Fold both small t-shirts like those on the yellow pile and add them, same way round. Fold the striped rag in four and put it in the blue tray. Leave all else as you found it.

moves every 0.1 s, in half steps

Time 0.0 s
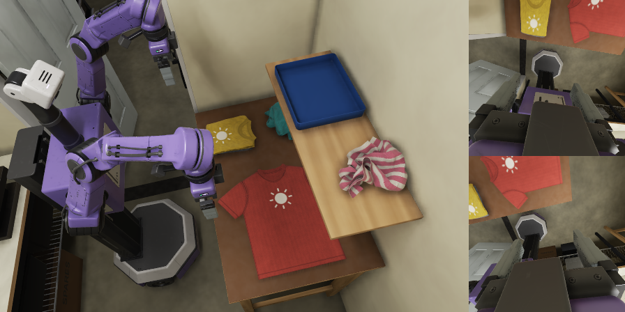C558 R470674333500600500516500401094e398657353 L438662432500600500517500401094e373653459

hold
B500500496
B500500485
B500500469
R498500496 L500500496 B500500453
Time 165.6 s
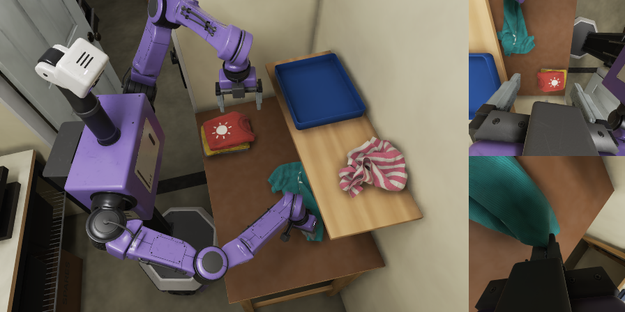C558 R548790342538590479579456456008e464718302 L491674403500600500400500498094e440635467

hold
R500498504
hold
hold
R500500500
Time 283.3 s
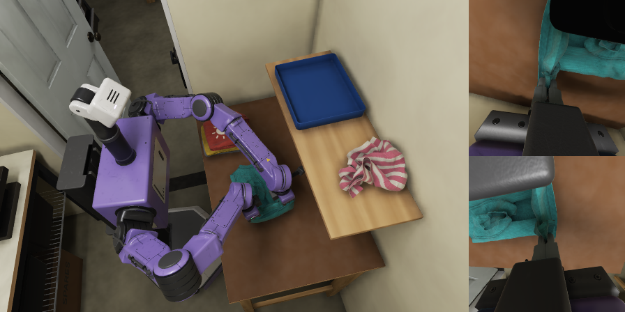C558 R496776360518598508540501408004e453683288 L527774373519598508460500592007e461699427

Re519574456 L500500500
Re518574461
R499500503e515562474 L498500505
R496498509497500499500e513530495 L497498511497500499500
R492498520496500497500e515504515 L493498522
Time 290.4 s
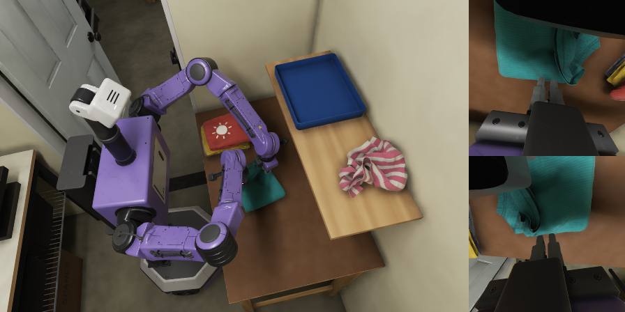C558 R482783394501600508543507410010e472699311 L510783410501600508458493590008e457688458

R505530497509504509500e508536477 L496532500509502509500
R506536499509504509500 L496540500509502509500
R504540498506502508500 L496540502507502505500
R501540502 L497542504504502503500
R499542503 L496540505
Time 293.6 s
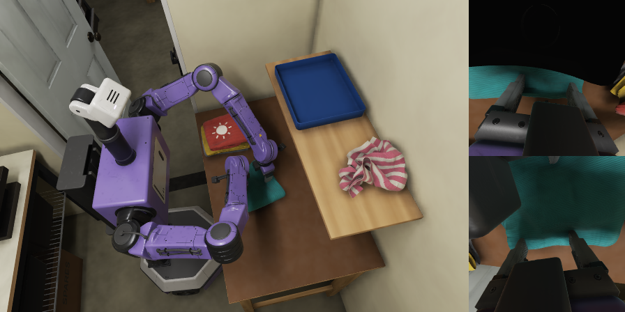C558 R480797399496599513540513410078e476709315 L507798416497599513460487591078e461694458

R492500518502500499516 L492502518501500502516
R492500518 L492502518
R492500518 L492500518
R494500514 L494500514
hold
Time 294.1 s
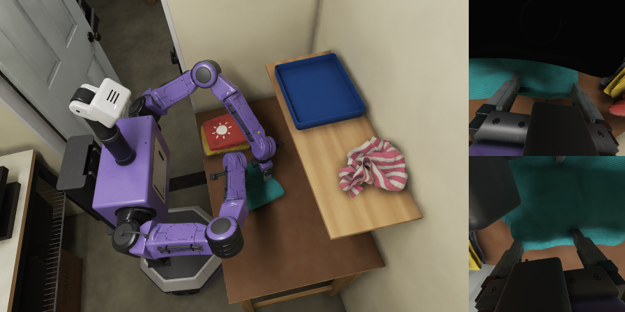C558 R478797404496599514541514410094e476709319 L505798420496599513460486591094e460693461

hold
hold
hold
hold
L500502500
R500496500
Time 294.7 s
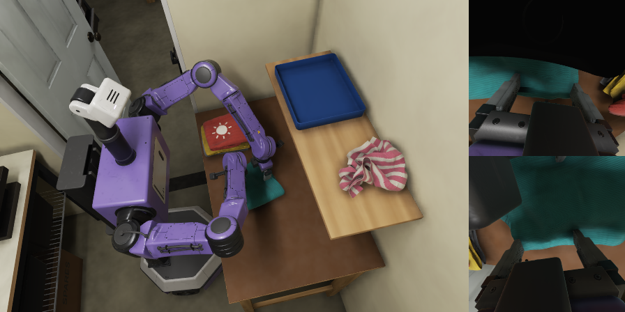C558 R478797404496599514541514410094e476709319 L505798420496599514460486591094e460693461

R500490500e502492499 Le504496498
R500482500e502484499 Le505490497
R500474500e500476500 Le509488495
R500468500e500470500 L498504501e510488493
R500462500e500462500 Le510484493
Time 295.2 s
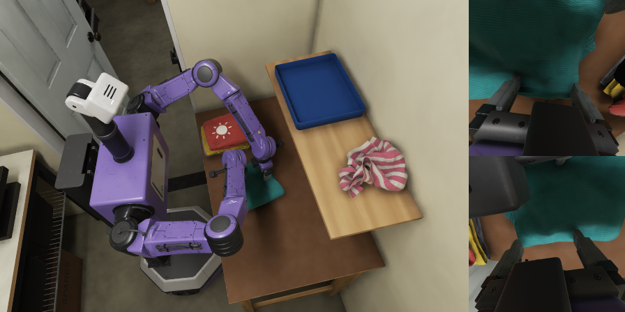C558 R478792404496599514540514410094e476705319 L505798420496599514460486591094e461692460

R500458500e500458500 Le511482492
R500454500e501454502 Le513482491
R500452500e501452502 Le513482491
R500450500e501450502 Le512482489
R500450500e500450500 Le512482489
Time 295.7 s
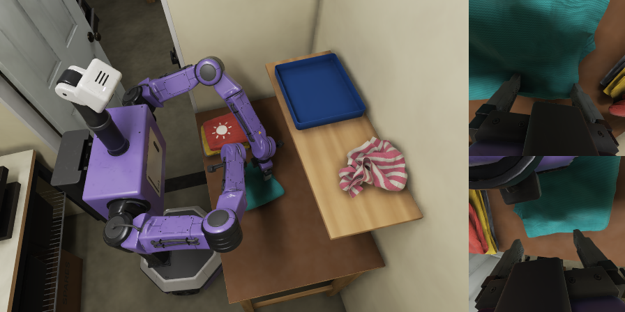C558 R478781404496599514541514410094e476695319 L505798421496599514460486591094e464688458

R498450501e500450500 L500500500e511482487
R500452500e500450500 Le510484488
R500454500e501454502 Le509486491
R500458500e500458500 L500500500e507486492
R500462500e500464500 Le507488492
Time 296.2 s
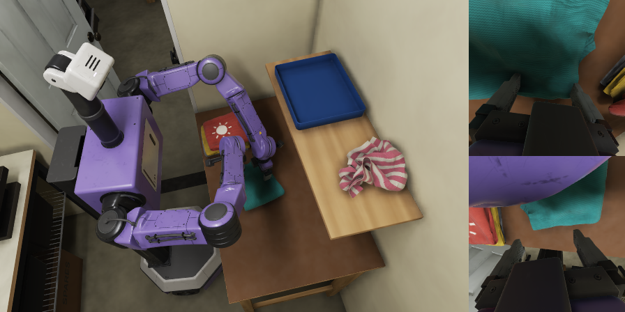C558 R478770404496599514541514410094e476684319 L505798420496599514460486591094e466684456

R500470500e500470500 Le505490493
R500476500e500476500 L500498500
R500482500e500482500
hold
hold
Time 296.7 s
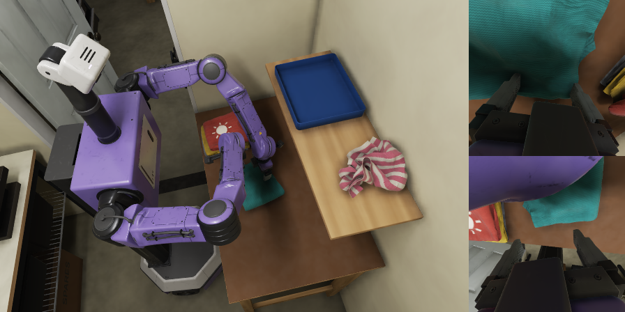C558 R478766404496599514541514410094e476679319 L505798420496599514460486591094e467683454

hold
hold
R497500495497494499500 L500494500499498498500
R493502488495484498492 L499488498496498497500
R489508479489474497500 L500480496494496497500
R486510474488464495495 L499474494492496498500
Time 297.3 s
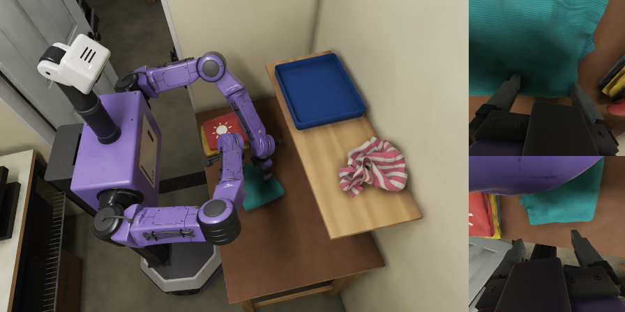C558 R477767401496600509550510414081e476678319 L505796420497599511458489590094e467681455

R485512472486460494500 L499472494490494498500
R484514470486458491496e501502502 L499472494490494498500
R480522467487460489500e502506499 L498478492492488498500
R477530465491460487496 L497484490494480497500
R475538461494460485500 L496488488495472498500
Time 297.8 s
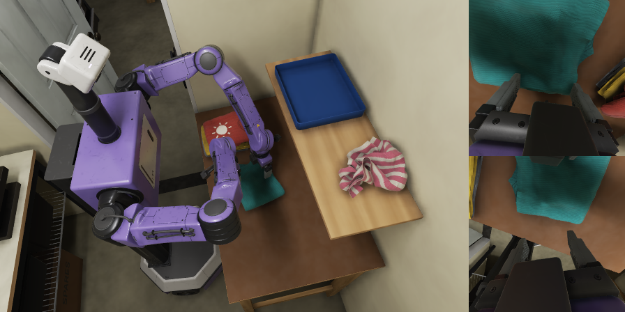C558 R473772394503600500575498434073e477679319 L505791418499600504449496586094e465676459

R473544462498460483495 L492492486496468497500
R472546460500460482500 L492492486497468499500
R471546463500460482496e501518486 L492494486497468499500
R471544463497460481500e502520492 L492494486497468499500
R471546463497460481496e503524489 L492494486496466497500
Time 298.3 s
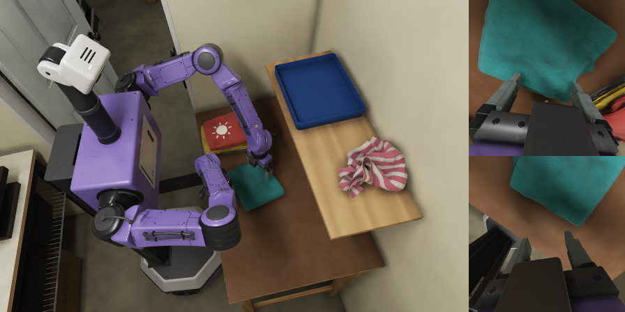C558 R467781386515599502590487458064e477682317 L503790415499600502431498573094e465673456

R470546464497462481500 L493492488498466496500
R469544467497462481500 L492494486496466497500
R466536479497466477500 L491496487499464498500
R464528492494470472500 L491498487500460500500
R463524504493474465500e505532577 L491502487500458500500
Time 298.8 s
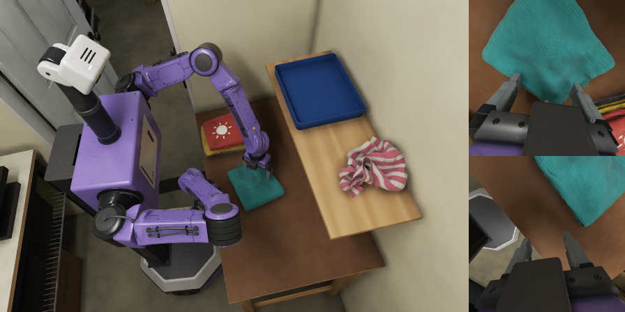C558 R460790380531595505594470485060e478687320 L501789412501600500414500550094e464669452

R463522506492476464500 L491502487500456500500
R462520509495476464500 L489502488498456501500
R461518507493474465500 L488500486500456500500
R463520506493474465500e482552589 L489500488500458500500
R463520506493476465500e478570573 L490500485500458500500
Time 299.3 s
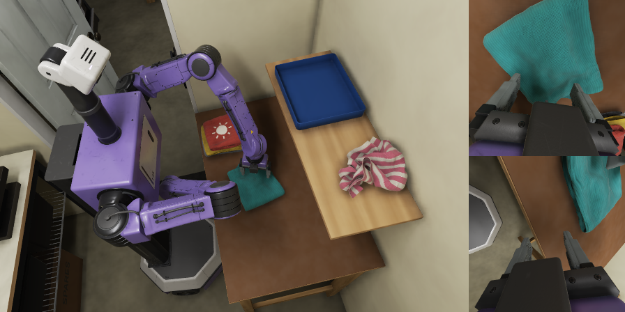C558 R451795382557582509582443507060e476696341 L499789409501600500401501515094e463667445

R463520506496480466500e476588549 L491502487500458500500
R463520504498486467500e473600530 L491506487500456500500
R465518498502492470500e470604512 L493508488500456500500
R468518495505496470500e466596509 L492508486498456501500
R468518495505500470500e461590512 L493508488500458500500
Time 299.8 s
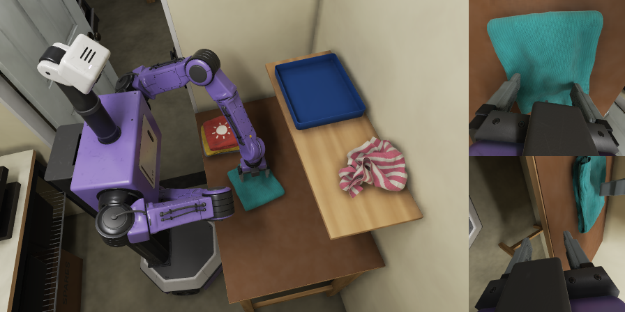C558 R443800382574566515565425513060e470717348 L497790406500600500402500481094e462666439

R469518496506500472500e456582512 L493508490500458500500
R473514496506500477500 L494508492500464500500
R478510498504498482500 L494506494500472500500
R487506498 L497504495500484500500
R496504500500500496500
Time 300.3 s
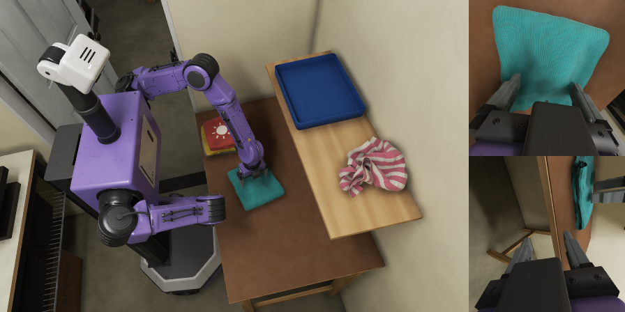C558 R438803381583554517553416511060e462732349 L496792405501600500409501459094e462666434

hold
hold
hold
L498512501
L497522499
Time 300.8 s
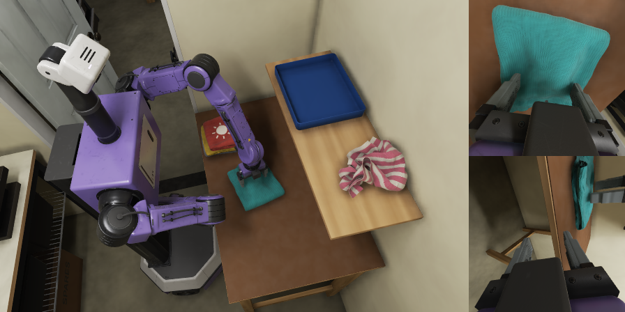C558 R438803381583554517552416511060e462732349 L496793405501600500409501459094e462666433

L498532501498502501500
L498530501
L498522501
L500510500500500500500
hold
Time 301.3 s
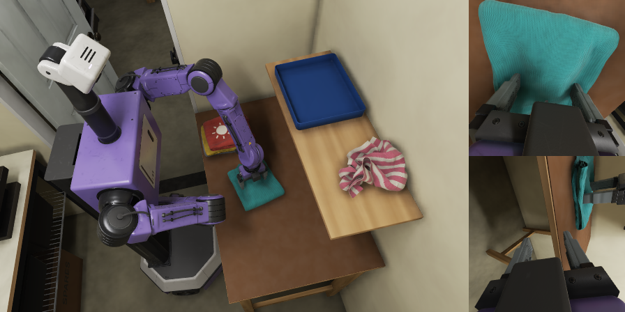C558 R438803381583554516553416511060e462732349 L496798405500600499408500460094e463671433

hold
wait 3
L500502500
L500504500
L498506501
L500506500
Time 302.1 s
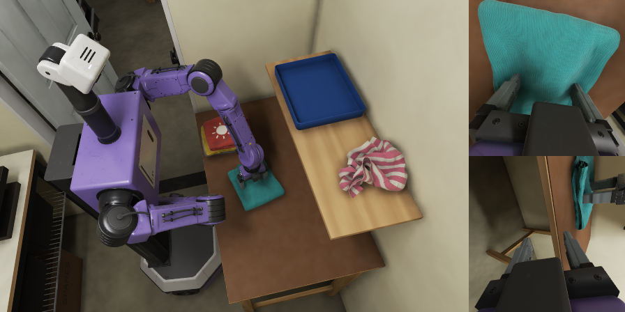C558 R438803381583554517552416511060e462732349 L496798405500600500408500460094e463671433

L500506500
L500506500
hold
L500506500
hold
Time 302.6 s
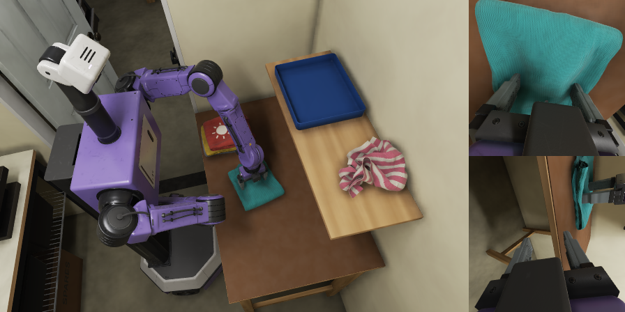C558 R438803381583554517552416511060e462732349 L496799405500600500408500460094e464672433

L500504500
L500502500
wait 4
L499502498500504500500
L496502493500510500500
L492504489500520500500
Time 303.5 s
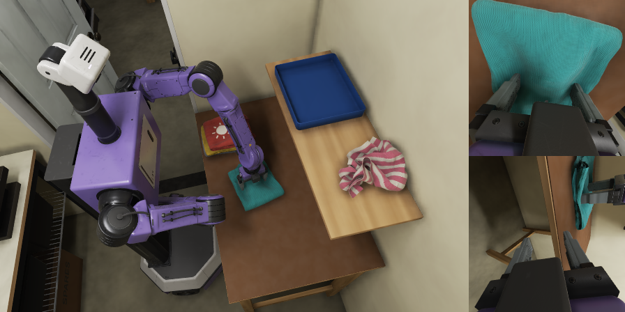C558 R438803381583554517552416511060e462732349 L495800404500600499407500463094e464673432

L489504483500530500500
L487502480500536500500
L487502475502540499500
L487504475502540499500
L487504475500542500500
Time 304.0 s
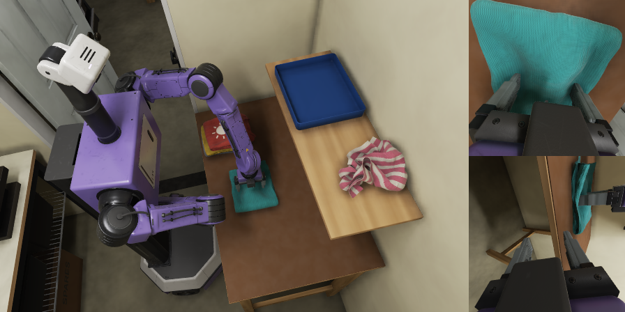C558 R438803381583554517552416511060e462732349 L493800399500600500400500490094e464673431

L485504476501542502500
L484504479500542500500
L482504480500540500500
L481504485500540500500
L479504486500542500500
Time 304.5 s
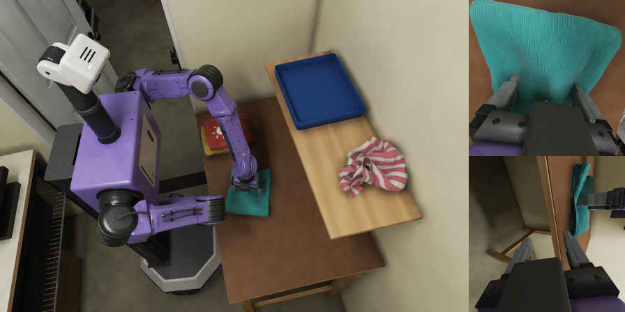C558 R438803381583554517552416511060e462732349 L489800395500600501402500522094e464674430

L478504489500542500500
L478504489498542501500
L478504489499540503500
L477504487501542502500
L477504487500542500500
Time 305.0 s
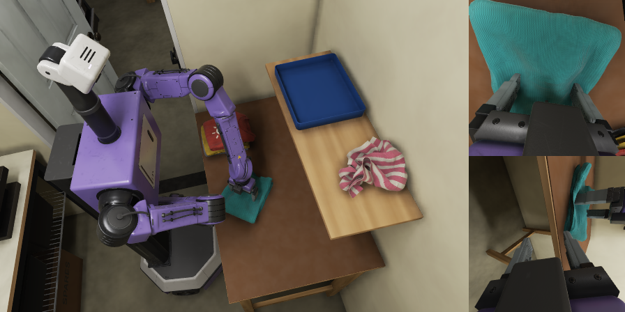C558 R438803381583554517552416511060e462732349 L485801392500600501414500552094e464674430

L477504487500542500500
L480504488500542500500
L478504489500540500500
L472504490498540501500
L466504491498542501500
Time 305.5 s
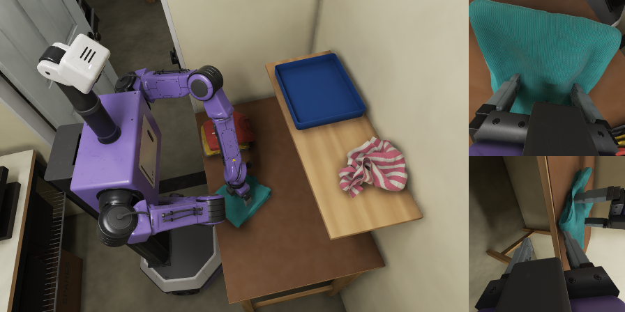C558 R438803381583554517552416511060e462732349 L480801390500600500435500576094e464674430

L460504489501542502500
L459504490501542502500
L457504491500540500500
L457504491498542501500
L457504491500542500500
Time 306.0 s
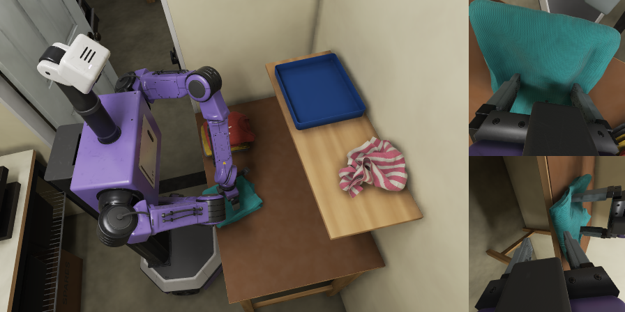C558 R438803381583554517552416511060e462732349 L471801388500600500462500593094e463672427

L461504491501538502500
L467504493500530500500
L475504495498522501500
hold
hold
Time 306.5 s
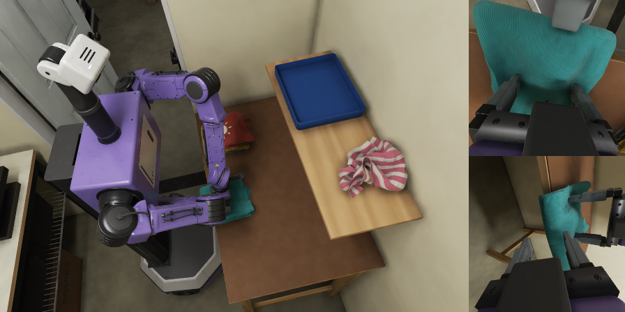C558 R438803381583554517552416511060e462732349 L466801387500600500480500598094e462671425

hold
L498504501501500502500
hold
hold
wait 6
R507494496
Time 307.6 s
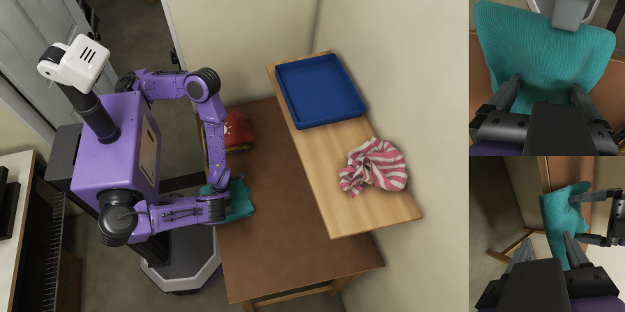C558 R438803381583554517552416511060e462732349 L466801387500600500480500598094e462672426

R517488493
R526488493
R529490496502500499500
R531494499
R530498502
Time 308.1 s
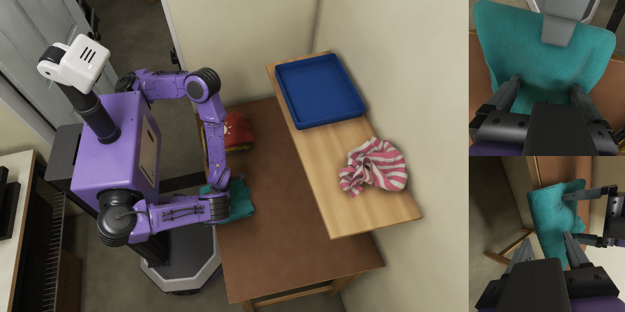C558 R443801380583553517552415510060e465727348 L466801387500600500480500598094e462672426

R531500504
R530500505
R521500505
hold
hold
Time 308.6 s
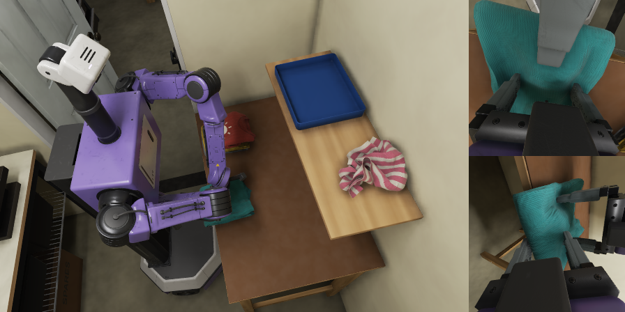C558 R449801381583553517552415510060e467722350 L466801387500600500480500598094e462672426

hold
hold
R500500500500498500470
hold
hold
hold
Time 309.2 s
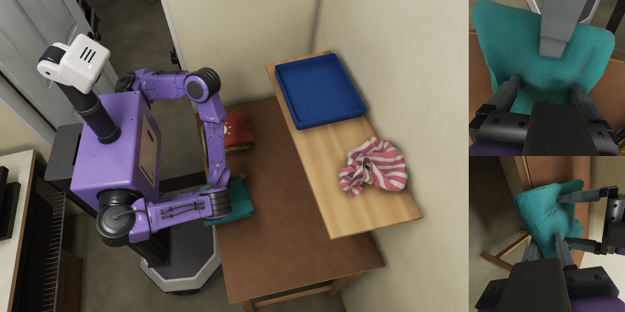C558 R449801381583553518552415510030e467722350 L466801387500600500480500598094e462672426

R500500500500500500490
R500500500500500500490
R500500500500500500490
R500500500500500500490
R500500500500500500490
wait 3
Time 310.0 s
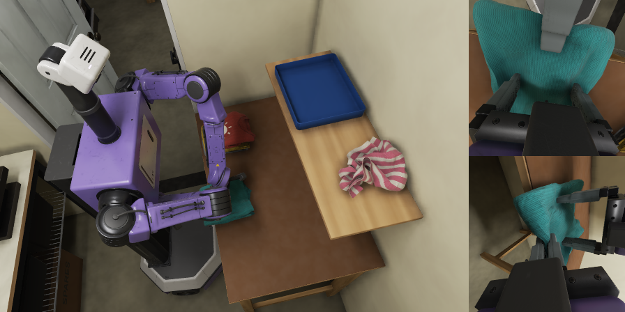C558 R449801381583553518552415510011e467722350 L466801387500600500480500598094e462672426

R500500500500500500495
R500500500500500500495
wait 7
L502484504500496500500e503492519
L504458507500490500500e503478539
L510424510500482500500e496452556
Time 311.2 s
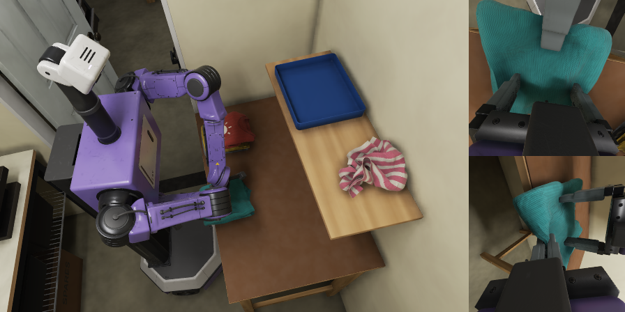C558 R449801381583553518552415510008e467722350 L466798387500600500478500598094e462670428

L513400516500476500500e485432560
L514390518500472500500e476422561
L511392521500466500500
L511398521498462501500
L510400524498460501500
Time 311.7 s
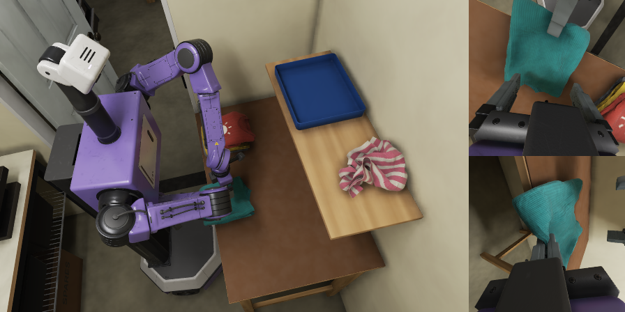C558 R449801381583553518552415510008e467722350 L469775391500600500457500590094e457654441

L510402524500460500500
L510402524501460502500
L510402522501460502500
L510402524501458502500
L510402524501458502500
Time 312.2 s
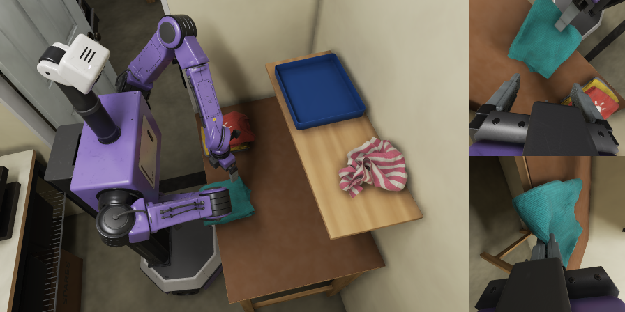C558 R449801381583553518552415510008e467722350 L471753396500600500431501572094e446641453

R502498499 L512400523501458502500
R507496501498502501500 L512398523500460500500
R514492501 L515396524500460500500e444468539
R524486503497502504500 L518394525500460500500
R531480504498500505500 L520390525501460502500
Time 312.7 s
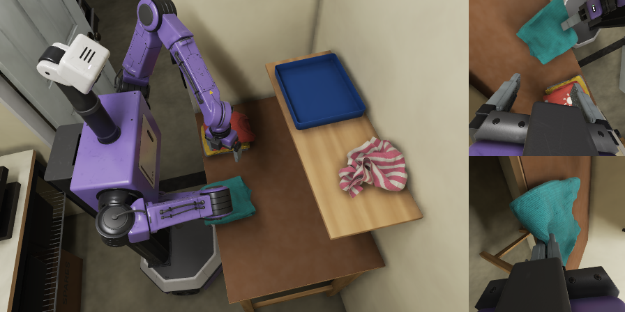C558 R451799381583554517553416511008e469719350 L474730402501600499412501547094e432632461

R537478505499500507500 L522388524501460502500
R537478505499500507500e519452485 L522388524501460502500e463490529
R534478504499502507500 L519390524501460502500e482506543
R539474504498502508500 L519394524500462500500e499516548
R546468505496500514500 L521412523500468500500e505516538
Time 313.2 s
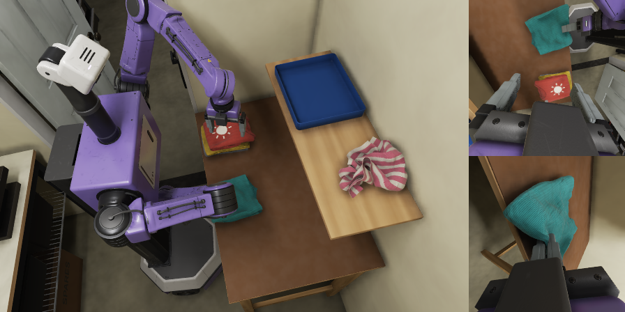C558 R459794382580559515558419511008e473708347 L478705407500600499402500518094e425631469

R552458504495500521500 L520430521500476500500e507512526
R552452504494500526500 L518442517501482502500e503506510
R554450503494500528500 L517446516501484502500
R552450504494500528500 L516444514502486499500
R552448504494500528500 L517446516502486499500e496496497
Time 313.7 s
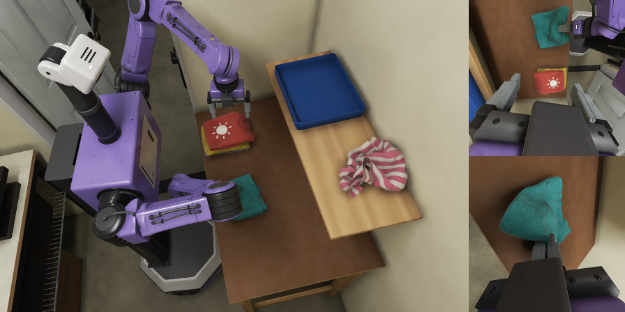C558 R471784383567573512572432514008e477686334 L482690411500600499400500502094e424632472

R543444504495500530500 L515452515502488499500e506504503
R534438504495500530500 L513462511500488500500e509504504
R523432501494500528500 L509472509500492500500
R513426500494500528500e475438436 L507478505500494500500
R508424498494500528500 L505480504500494500500
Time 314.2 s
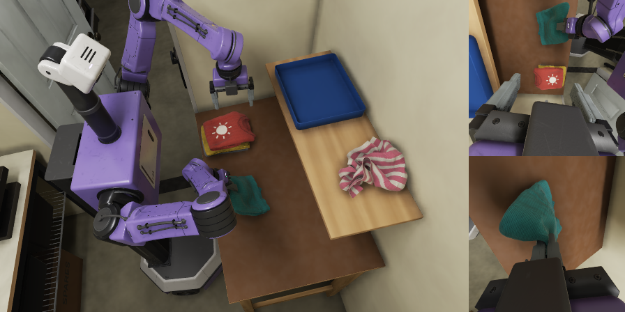C558 R478770384550586509585450517007e473668319 L485682414500600500400500494094e425632472

R505424497494500528500 L504482503
R508424498494500528500 L504482503500496500500
R508424498494500528500e475470452 L505482504500496500500
R508422498494500528500e478478455 L506482506500494500500
R506422499494500528500e481484465 L505482504
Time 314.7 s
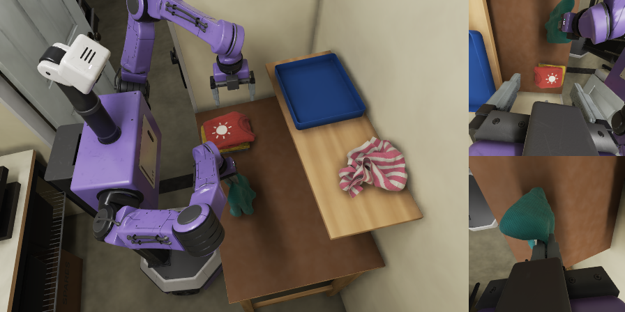C558 R480752383530595505594470518007e467660307 L486678415500600500400500490094e424631471

R505422497494500528500 L504482503500496500500
R504426498494500528500 L504482503500496500500
R504436498495500525500 L505484504
R504452500497500520500 L504488503500498500500
R502472499 L502494504500498500500
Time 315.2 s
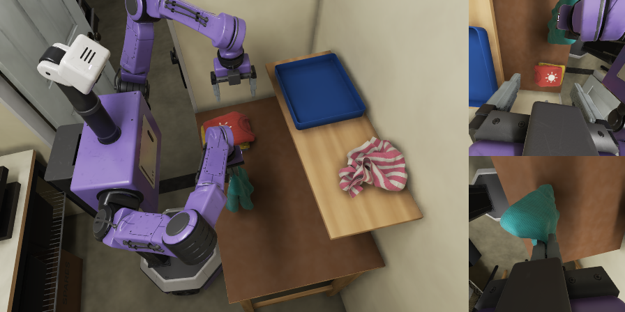C558 R481738383512599502597488519007e464656303 L487674415500600500401500488094e424630469

R502488499 L501498502
R499498498498500501500
hold
hold
hold
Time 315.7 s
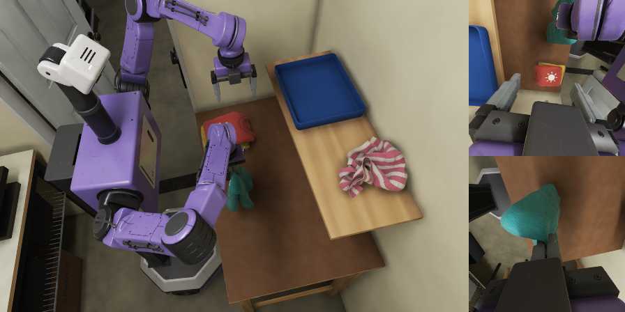C558 R481735383509600501598491519007e464656303 L487674416500600500401500487094e424630469

hold
hold
hold
hold
hold
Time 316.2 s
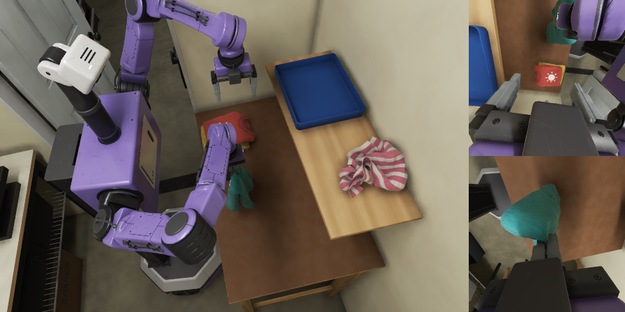C558 R481735383509600501598491519007e464656303 L487674416500600500401500487094e424630469

hold
hold
hold
hold
hold
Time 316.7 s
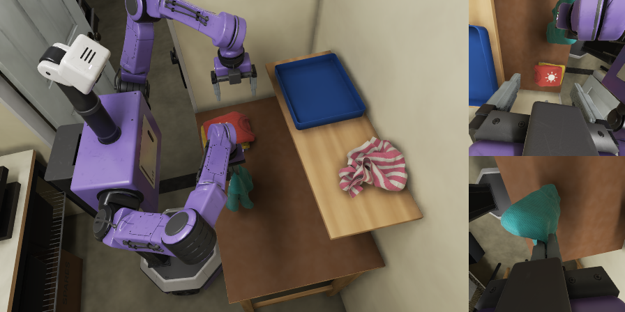C558 R481735383509600501598491519007e464656303 L487674416500600500401500487094e424630469

hold
hold
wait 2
R501498502500492500500
R501494502498484501500
R502490504496474500500e507510501
